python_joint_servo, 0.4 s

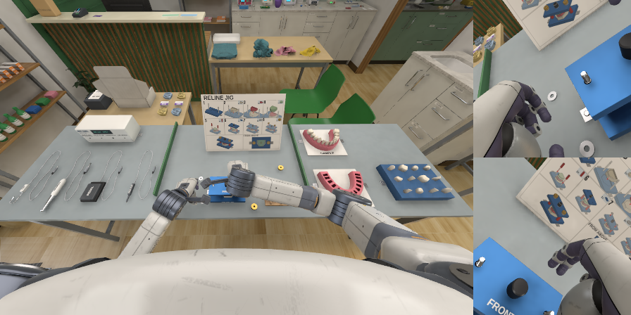R joints 37 20 -74 116 4 -94 70, 433 12 125, 4 -2 -100, 99 11 3, 72, tips 15 4 125, 23 92 125, 6 89 125, -10 40 66, -21 39 60. L joints -16 23 -20 126 -3 -67 34, 394 175 60, 4 -7 -100, -100 -4 -4, 17, tips 17 -24 107, 17 -69 108, 6 -43 74, -10 -40 66, -21 -39 60. Torso joints 871. Base. Head 0 54. Camera 123 1 713, 58 0 -81, 0 -100 0
right.servo_j([0.640, 0.341, -1.292, 2.022, 0.068, -1.634, 1.220])
right.gripper.move(0.072)
right.move_thumb(0.015, 0.004, 0.125)
right.move_index(0.023, 0.092, 0.125)
right.move_middle(0.006, 0.089, 0.125)
right.move_ring(-0.010, 0.040, 0.066)
right.move_little(-0.021, 0.039, 0.060)
left.servo_j([-0.273, 0.395, -0.347, 2.191, -0.045, -1.166, 0.602])
left.gripper.move(0.017)
left.move_thumb(0.017, -0.024, 0.107)
left.move_index(0.017, -0.069, 0.108)
left.move_middle(0.006, -0.043, 0.074)
left.move_ring(-0.010, -0.040, 0.066)
left.move_little(-0.021, -0.039, 0.060)
torso.move(0.871)
base.move(0.000, 0.000, 0.000)
head.move(0.002, 0.949)

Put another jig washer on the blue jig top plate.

right.servo_j([0.670, 0.741, -1.306, 2.219, 0.141, -1.255, 1.010])
right.gripper.move(0.041)
right.move_thumb(0.015, 0.020, 0.124)
right.move_index(0.023, 0.074, 0.125)
right.move_middle(0.006, 0.076, 0.126)
left.servo_j([-0.294, 0.201, -0.400, 2.128, -0.367, -1.291, 0.741])
left.gripper.move(0.018)
left.move_thumb(0.017, -0.023, 0.106)
left.move_index(0.017, -0.070, 0.108)
left.move_ring(-0.011, -0.040, 0.066)
